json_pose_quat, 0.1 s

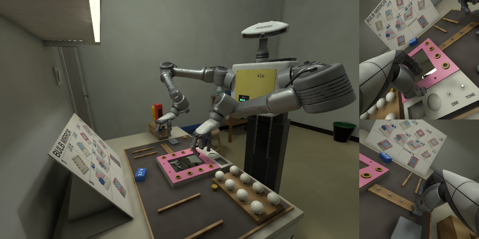R 548 -283 63, 22 10 -97, 95 -23 19, 2, tips 18 38 122, 19 64 124, 7 47 80, -11 44 71. L 510 -16 70, -2 2 -100, -97 25 2, 42, tips 14 -22 134, 26 -80 135, 7 -80 135, -11 -43 71. Base. Camera 1000 444 426, -59 -75 -29, -77 63 -5
{"right": {"position": [0.548, -0.283, 0.063], "rotation": [0.030, 0.776, 0.619, 0.119], "gripper": 0.002, "thumb": [0.018, 0.038, 0.122], "index": [0.019, 0.064, 0.124], "middle": [0.007, 0.047, 0.080], "ring": [-0.011, 0.044, 0.071]}, "left": {"position": [0.510, -0.016, 0.070], "rotation": [0.001, -0.612, 0.790, 0.014], "gripper": 0.042, "thumb": [0.014, -0.022, 0.134], "index": [0.026, -0.080, 0.135], "middle": [0.007, -0.080, 0.135], "ring": [-0.011, -0.043, 0.071]}, "base": [0.000, 0.000, 0.000]}

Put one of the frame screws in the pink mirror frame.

{"right": {"rotation": [0.031, 0.777, 0.618, 0.119], "gripper": 0.001, "thumb": [0.018, 0.037, 0.122], "middle": [0.006, 0.047, 0.080], "ring": [-0.011, 0.044, 0.072]}, "left": {"position": [0.510, -0.016, 0.086], "rotation": [0.001, -0.612, 0.790, 0.015], "thumb": [0.013, -0.021, 0.134], "index": [0.026, -0.080, 0.136]}}
